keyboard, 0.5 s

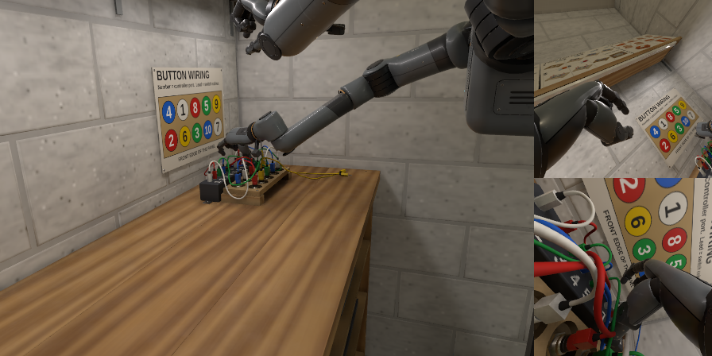R -114 265 1256, -12 76 64, -89 -36 26, 57, tips 27 -9 117, 27 87 120, 6 44 75, -13 40 67. L -38 -68 813, -46 57 68, 32 82 -47, 12, tips 17 -27 123, 25 -66 125, 6 -43 74, -13 -40 66. Base. Camera 1226, -1 27 96, 100 2 0

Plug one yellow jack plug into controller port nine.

R> d2 r44 s7 x8 thumb -9 11 3 L> s1 B 0 0 0.1
